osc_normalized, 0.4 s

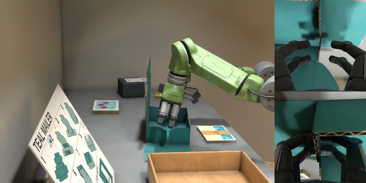R 542 -138 3, 27 4 -96, -14 99 0, 0, tips 19 -9 127, 18 6 127, -18 6 130, -18 -8 131. L 521 89 80, 23 -3 -97, -13 99 -6, 40, tips 19 28 131, 18 -28 131, -18 -28 131, -18 28 130. Base. Camera 353 1311 517, 20 -94 -26, -98 -21 2

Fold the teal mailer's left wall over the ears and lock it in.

[0.002, -0.002, -0.002, 0.000, 0.000, 0.000, 1.00, 0.000, 0.000, 0.000, 0.000, 0.000, 0.000, 0.000, 0.000, 0.000, 0.000, 0.000, 0.000, -0.130, 0.470, -0.027, -0.149, 0.256, -0.023, 0.36, 0.000, 0.000, 0.000, 0.000, 0.000, 0.000, 0.000, 0.000, 0.000, 0.000, 0.000, 0.000, 0.000, 0.000, 0.000]
